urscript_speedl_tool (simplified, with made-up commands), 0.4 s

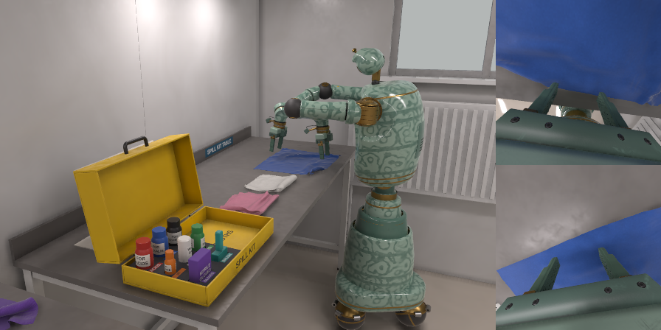R 149 608 2282, -14 99 6, 57 3 82, 74. L 395 611 2143, 11 99 -6, 49 0 87, 74. Base. Camera 667, 0 30 96, 100 1 0

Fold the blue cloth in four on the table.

right: speedl(in_tool([0.005, -0.030, 0.068, 0.01, 0.02, -0.36]), a=5)
right: rq_move(84)
left: speedl(in_tool([-0.004, 0.021, 0.063, 0.00, -0.02, -0.16]), a=5)
left: rq_move(84)
set_base([0.000, 0.000, 0.000])
